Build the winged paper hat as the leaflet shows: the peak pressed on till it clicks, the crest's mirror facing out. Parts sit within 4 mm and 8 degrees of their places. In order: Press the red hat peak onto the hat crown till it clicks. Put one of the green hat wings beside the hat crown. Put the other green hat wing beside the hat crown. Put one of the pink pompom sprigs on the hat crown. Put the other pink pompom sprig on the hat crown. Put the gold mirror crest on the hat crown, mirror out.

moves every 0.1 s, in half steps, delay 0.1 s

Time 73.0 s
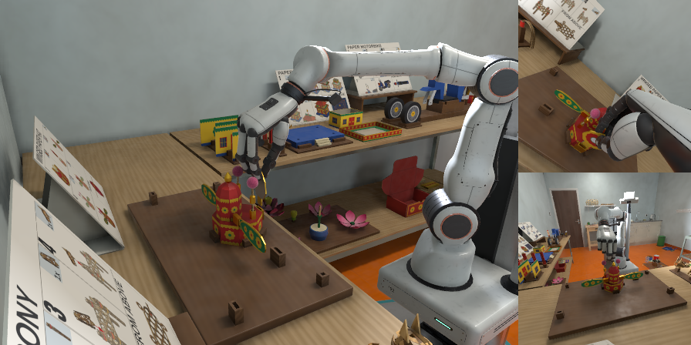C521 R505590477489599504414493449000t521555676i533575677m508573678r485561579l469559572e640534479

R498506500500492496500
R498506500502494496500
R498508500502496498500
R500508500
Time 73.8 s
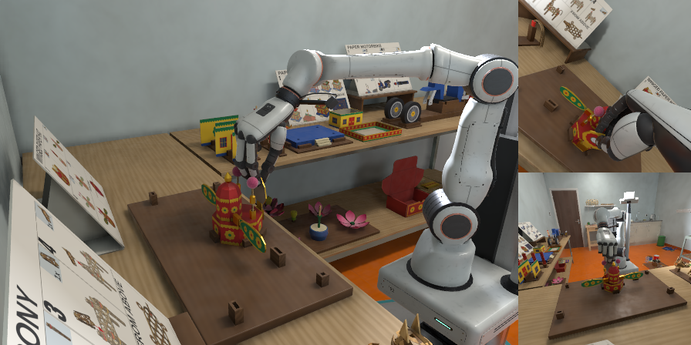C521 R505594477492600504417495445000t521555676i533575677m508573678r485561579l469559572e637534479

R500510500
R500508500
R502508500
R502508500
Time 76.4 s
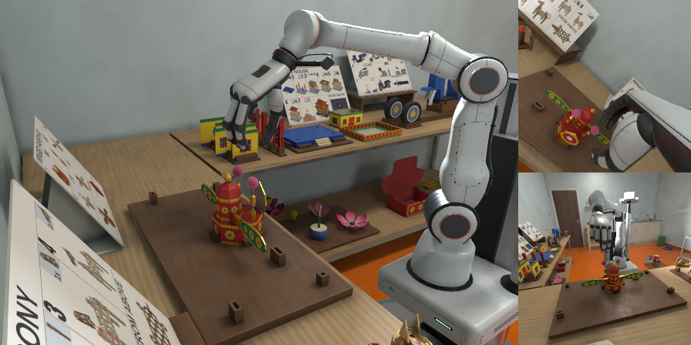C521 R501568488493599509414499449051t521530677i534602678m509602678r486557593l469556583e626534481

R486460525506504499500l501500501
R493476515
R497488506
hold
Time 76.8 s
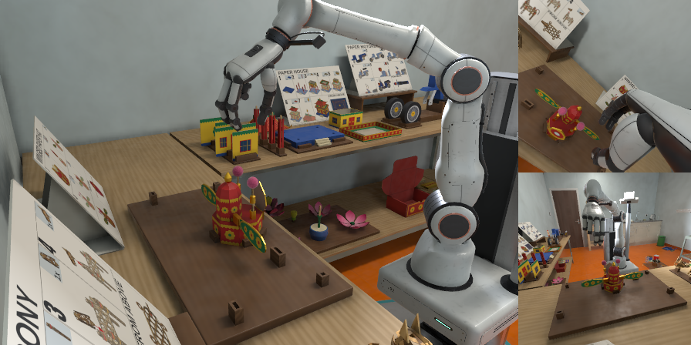C521 R498560493494599512413501451051t521530677i533602678m509602678r486557594l470556584e621534483

hold
hold
hold
hold
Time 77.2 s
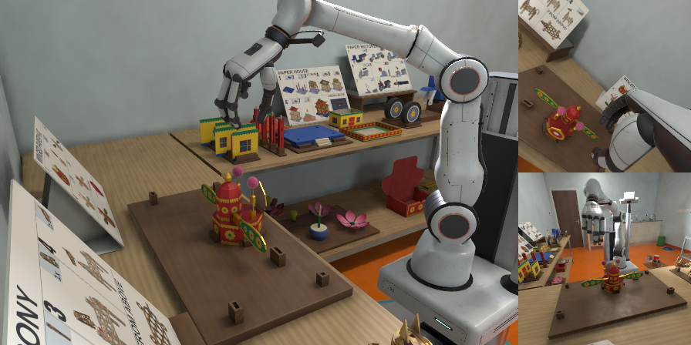C521 R498560493494599512413501451051t521530677i533602678m509602678r486557594l470556584e621534483

hold
hold
hold
hold
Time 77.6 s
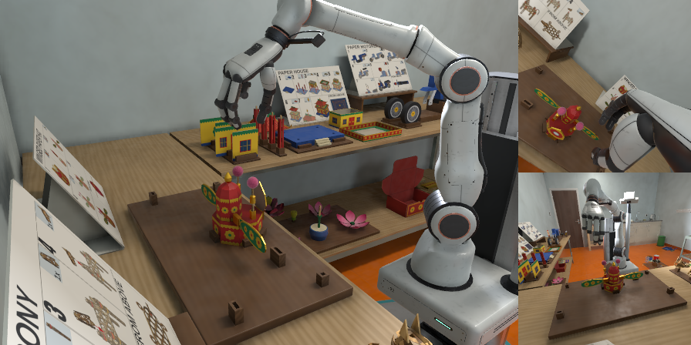C521 R498560493494599512413501451051t521530677i533602678m509602678r486557594l470556584e621534483

done
